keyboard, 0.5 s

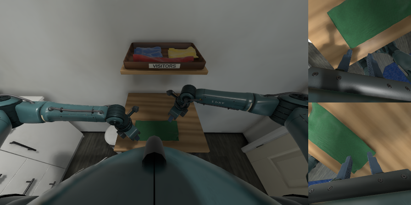R 105 500 336, -18 98 10, 61 4 79, 39. L -102 511 229, 17 98 7, 73 -8 -68, 39. Base. Head 0 48. Camera 597, 0 74 67, 100 0 0

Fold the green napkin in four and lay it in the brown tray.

R> a28 f10 w9 k4 e17 l2 L> d24 f6 s10 k4 q14 j3
